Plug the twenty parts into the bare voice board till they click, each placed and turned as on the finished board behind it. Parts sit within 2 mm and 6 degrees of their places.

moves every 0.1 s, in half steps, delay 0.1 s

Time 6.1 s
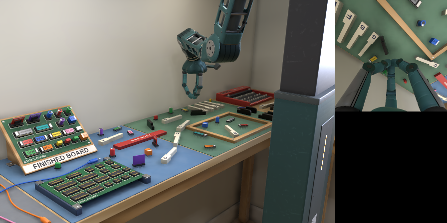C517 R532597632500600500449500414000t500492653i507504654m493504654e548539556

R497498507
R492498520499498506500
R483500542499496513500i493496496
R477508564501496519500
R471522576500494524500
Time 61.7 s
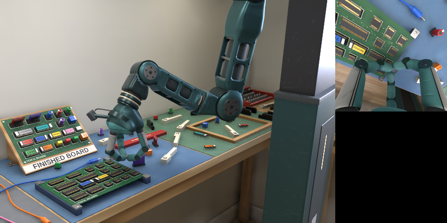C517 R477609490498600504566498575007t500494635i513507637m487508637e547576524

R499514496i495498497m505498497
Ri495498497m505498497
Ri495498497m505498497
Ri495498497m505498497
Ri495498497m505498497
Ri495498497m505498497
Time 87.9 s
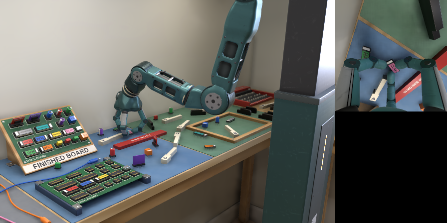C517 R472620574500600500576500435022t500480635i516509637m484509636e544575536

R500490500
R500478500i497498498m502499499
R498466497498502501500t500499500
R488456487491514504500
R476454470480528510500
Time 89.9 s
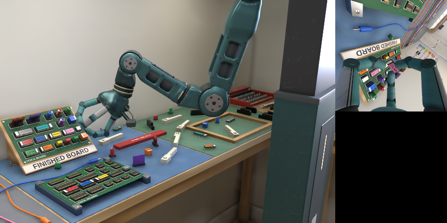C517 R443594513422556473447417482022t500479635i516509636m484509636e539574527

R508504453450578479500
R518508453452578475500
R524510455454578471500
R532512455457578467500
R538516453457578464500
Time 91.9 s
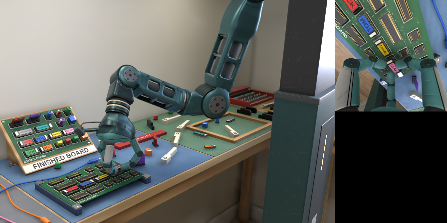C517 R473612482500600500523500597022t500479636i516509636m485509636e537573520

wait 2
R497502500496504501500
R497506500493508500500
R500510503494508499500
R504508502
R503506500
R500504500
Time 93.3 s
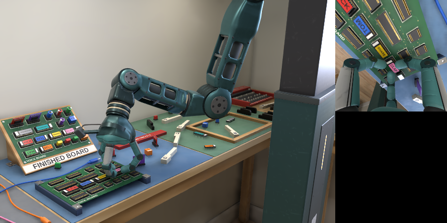C517 R473614482500600496527504596022t500479636i516509636m484509635e538574521

Rt500498501i504502500m496503501
hold
hold
R500496500
R500490500
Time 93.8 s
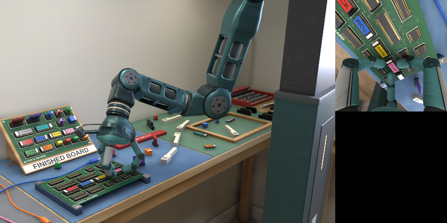C517 R473614482500600496527504596030t500477636i520511636m480511637e538574521

R500488500
R500492500
hold
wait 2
Rt500506500i496498500m504497500
R500502500503500500500
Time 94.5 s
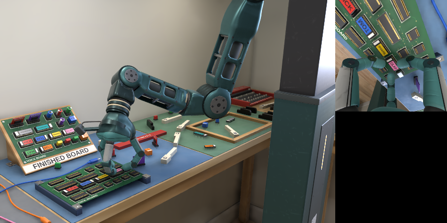C517 R473613482500600496527504596030t500477637i520511636m480511637e538574521

R498502501t500505500i496498500m504497500
R498500501504500499500t500504500i496498500m505497500
R498500501504500499500t500503500i496498500
R498502501t500504500i496498500m505497500
R500504500503500500500t500504500i496498500m505497500
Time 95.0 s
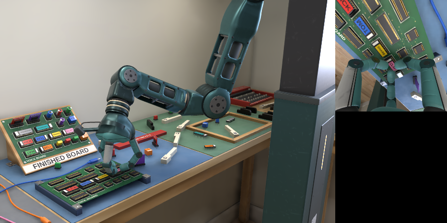C517 R473613483500600499527501596015t500485637i514508636m487508637e537573521

R500506500t500504500i496498500m505497500
R503510500t500504500i496498500m505497500
R502516503t500504500i496498500m504497500
R505524504t500504500i496498500m504498500
R505530504t500504501i496498501
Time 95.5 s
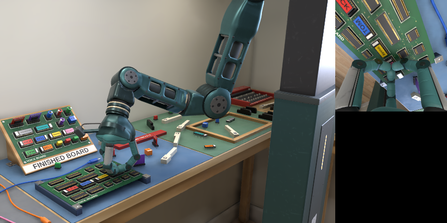C517 R473614482499600500527500596001t500491636i508505636m493504636e538573521

R505532504t500504501
hold
R502516503i496498500
R500502503
R497500502t500502498i497499498m502499498
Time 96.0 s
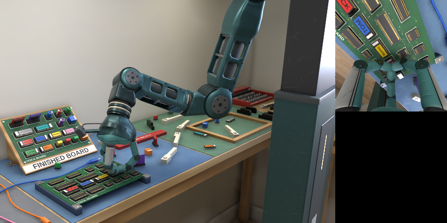C517 R473614482499600500527500596000t500493637i508505637m493504637e538574521

Rt500506496i492495494m508495494
Rt500510492i487493489m513493489
R501500502t500511492i486492488m514492488
Ri488493489m513493489
R500494500t500502496i495497494m505497494
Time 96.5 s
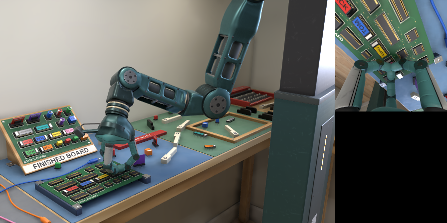C517 R472614483500600500527500596000t500494636i506504636m494503636e537574521

R501488502t500487500i509505499m490506499
R504480509500502500500t500477501i519511501m480511501
R511474522500506500500t500478502i519511502m480512502
R523468545500514500500
R535468569500520500500
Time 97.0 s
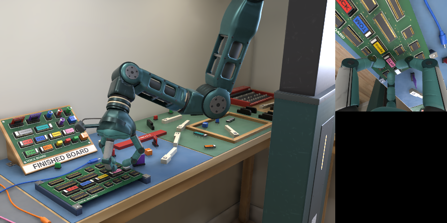C517 R473610485500600500529500596034t500473637i521512636m479512636e538574521

R546476595500526500500
R556486612500532500500t500500499
R562494620500538500500
R565498621502542499500
R565500621502544499500
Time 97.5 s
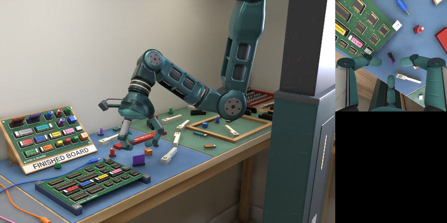C517 R487604512499600499555501584046t500469636i527515637m473516636e558577528

R567502620502546499500
R568502618502548499500
R570502617503548498500
R573502618503550498500
R575502614502552499500
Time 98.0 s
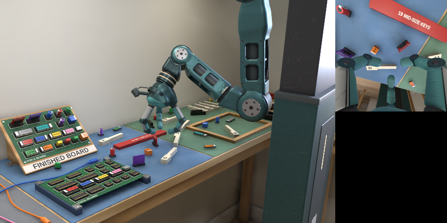C517 R505604542500600499584501554046t500469636i527515637m473516636e571576520

R578500611502552499500
R580500610503552498500
R584502609503552498500
R587502607503552498500
R589500606502550499500
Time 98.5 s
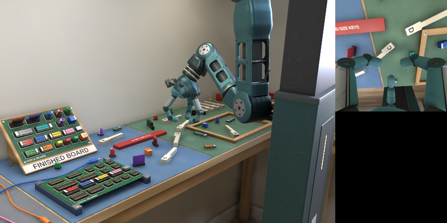C517 R525604570499600499599501511046t500469636i527515637m473516636e563576517

R591500605500548497500
R595502604500548497500
R598502602500546497500
R600504601502544499500
R598506597502542499500
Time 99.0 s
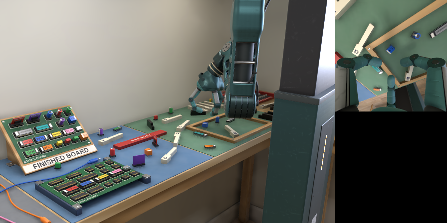C517 R547604593499600499596501473046t500469636i527515637m473516636e560577530

R594516592500536497500
R585528584500532497500
R562534561503522498500
R540536538503514498500
R518536519502508499500
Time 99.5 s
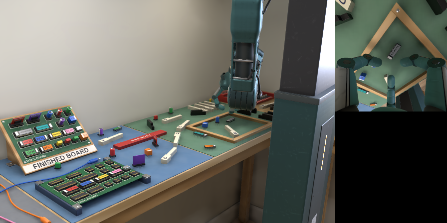C517 R570610615499600500583500444046t500469636i527515637m473516636e565575546

R506534508
R500524503
hold
R500502500
hold
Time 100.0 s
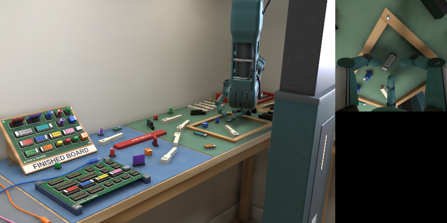C517 R571616617500600500582500442046t500469636i527515637m473516636e565575546

hold
R498508501t500504500i495497499m505497500
R498516501t500510500i490494499m510494500
R498520501t500511500i489494500m510494500
R498514501t500510500i491495500m509495500
R500508500t500507500i496498500m505497500
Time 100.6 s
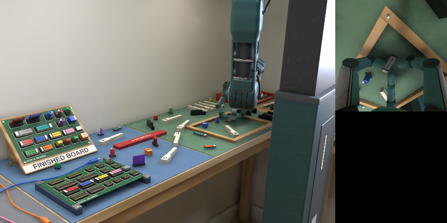C517 R571619617500600500582500442025t500479636i517510637m482510637e565575545

Rt500498500i499500500m503498500
R500502500t500498498i497498498m502499498
Rt500499498i496498497m503498497
Rt500502499i495497497m504498497
Ri497498499m503498499
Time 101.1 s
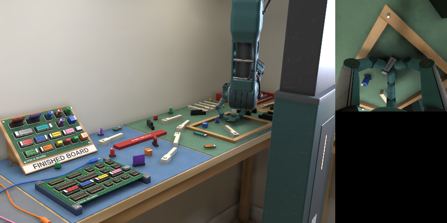C517 R571620617500600500582500442019t500479635i513508635m486508635e565575545

hold
hold
hold
R500496500
R500490500
R500476500t500503499i497498498m502499499
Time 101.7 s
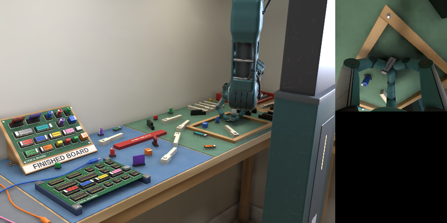C517 R571619617500600500582500442017t500479636i512507636m488507635e565575545

R496464501502496499500i497498499
R477458502505486496500
R451458501511470495500i498499499
R419462494519452492500
R395466487523438488500
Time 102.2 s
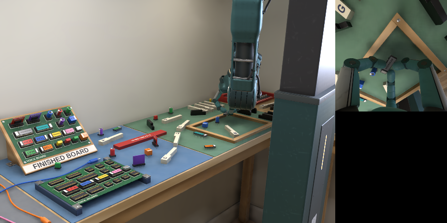C517 R566611617502600504587500451015t500479636i511507636m488507635e564575546

R385472477527430486500
R385478470527426486500
R389484459527424486500
R394486453527424486500
R400488447528424484500
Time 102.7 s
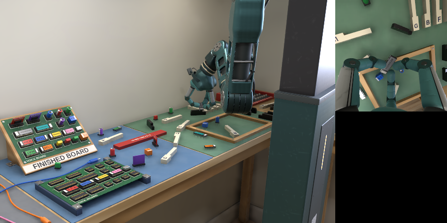C517 R538604612505596529599492509015t500479637i511507636m488507635e559576538

R405490443529422486500
R409490440531422485500
R413490437531422485500
R419490435531420485500
R423490435534420485500
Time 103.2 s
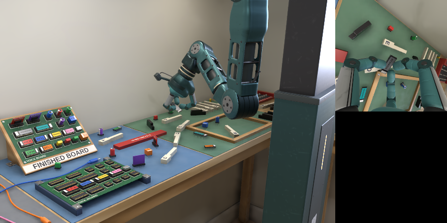C517 R511600596486583554564466569015t500479637i511507636m488507635e561577526

R425490433535420487500
R426488432535418487500
R431488432535418487500
R432488430536420489500
R433490428537420490500
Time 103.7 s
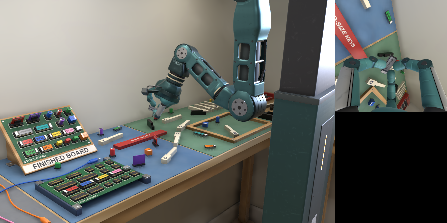C517 R491597579454568557502436577015t500479637i511507636m488507635e565576524

R434490426537420490500
R436492425537420490500
R437494422537420490500
R439496419537420490500
R442496416537422490500
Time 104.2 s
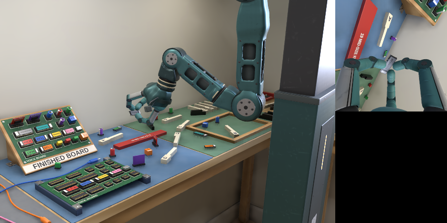C517 R474595558426557535453419534015t500479637i511507636m488507635e564577527

R445498414539422492500
R447502413539422492500
R448504411539422489500
R449506409539422489500
R450510408541424488500
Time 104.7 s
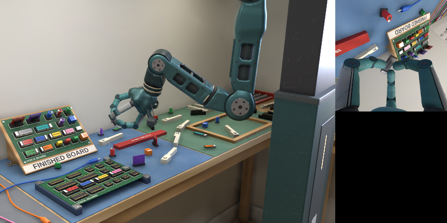C517 R460595535419558499445423468015t500479637i511507636m488507635e555577528

R452512406541424488500
R454512405542424487500
R456512406543426484500
R458514404544426483500
R460514403543426481500
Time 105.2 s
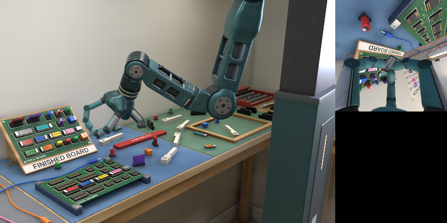C517 R448598510437573474478451416015t500479637i511507636m488507635e537574523

R466516401544426478500
R469516399544428478500
R478518398544428476500
R485520397543430474500
R498524398543430471500
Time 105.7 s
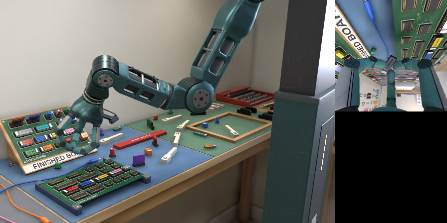C517 R441603484472593477533487406015t500479637i511507636m488507635e519563507

R508526403541434471500
R518524423532448477500
R520522446522462482500
R516522471512478489500
R508518487506490495500
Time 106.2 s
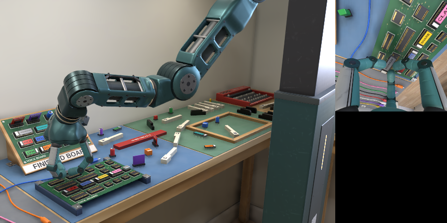C517 R444610465499600499571500430015t500479637i511507636m488507635e511551492

R503514498502496499500
hold
hold
hold
hold
hold
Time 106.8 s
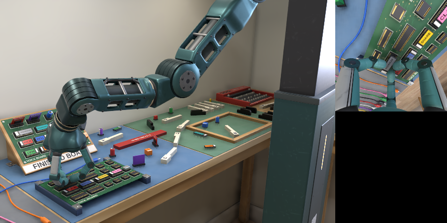C517 R445612464500600500573500432015t500479637i511507636m488507635e511551492

hold
R500504500497500502500
R503508500492500503500
R502510499
R498508497
R498506497
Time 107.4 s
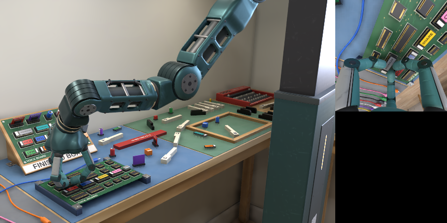C517 R445614464499600497573499432015t500479637i511507636m488507635e512553493

R500504500
R500502500
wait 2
Rt500502499i499499499
Rt500500499i499500500m501500500
Rt500499500i501501500m499501500
Rt500498500i502501500m498501500
Rt500497500i503502500m497502500
Rt500497500i503502500m497502500
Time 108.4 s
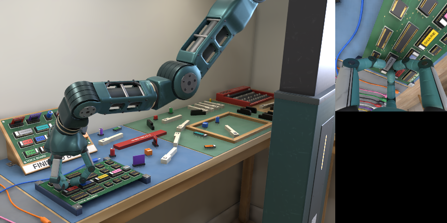C517 R445614463499600497573499432019t500477636i513507636m487508635e512553493

Ri506503500m495503500
Rt500501500i505503501m495503501
Rt500502500
Ri502501501
R500496500i502501501
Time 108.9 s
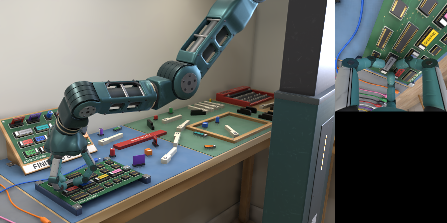C517 R445614463499600497573499432027t500477636i518510636m481511636e512553493

R500490500i502501501
R500488500
hold
Rm499500501
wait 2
Rt500505500i495497500m504498500
R498500504502500499500
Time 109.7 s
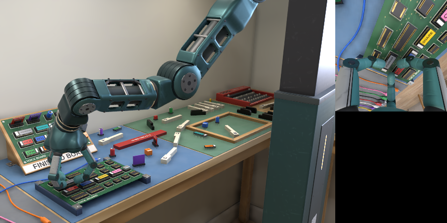C517 R445613463499600497573499432029t500477636i520511637m481511637e512553493

R496500505503500498500t500505500m504497500
R495502504504500499500t500504500i495497500m504497500
R497502502504500499500t500503500i495497500m504497500
R497502502t500504500i495497500m504497500
R498502501t500504500i495497499m505497500
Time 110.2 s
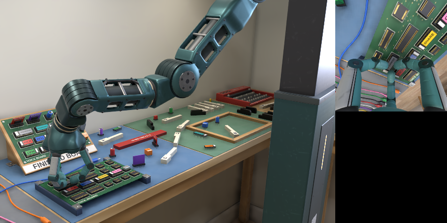C517 R444613464500600500573500432013t500485636i512507637m487507637e510551492

R498506501t500504500i495497500m505497500
R501514502t500504500i495497500m505497500
R505522504t500504500i496498500m504497500
R508532504t500504500i497498500m504498500
R511540505t500504500
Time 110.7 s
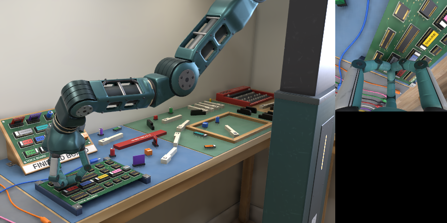C517 R444614464499600499573500432000t500491636i506504636m492504636e510551492

R509542506t500504500
Rt500504501
R505522504
R501504502t500499500i500500501m501500500
R501500502t500503497i495497496m506497496
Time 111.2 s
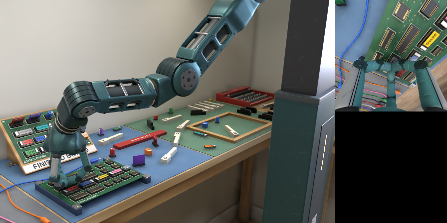C517 R444614464499600499573500432000t500492637i506504636m493504637e510551492

R501500502t500507495i490494492m511494492
Rt500510493i487492489m513492489
Ri487493490
Ri488493490m512493490
R497496500t500503496i494496494m506496494
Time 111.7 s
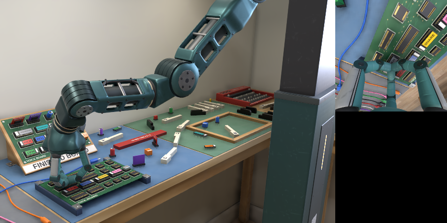C517 R444613465500600500573500432000t500493636i506503636m494504636e510551492

R498490501t500492499i505503498m495503498
R501476502t500485502i513508501m487507501
R506468508500502500500t500486503i514508502m487508502
R512458523500504500500t500491501
R522456544502506499500
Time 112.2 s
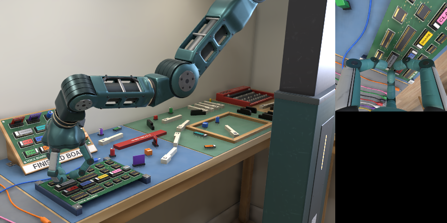C517 R445608466500600500573500431025t500478637i518510636m482510636e511553493

R536458573502508499500t500499499
R548464596500512500500
R556476612500514500500
R560484617500516500500
R561494619502516499500
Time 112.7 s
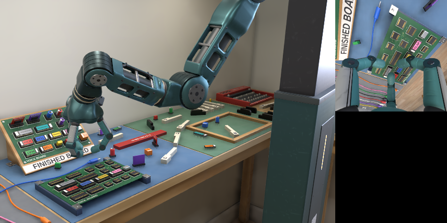C517 R455599487499600500566500425030t500476636i520512636m480512637e522566507

R560498617500516497500
R558502618500518497500
R558502618502520499500
R558502618502518499500
R560500617502518499500
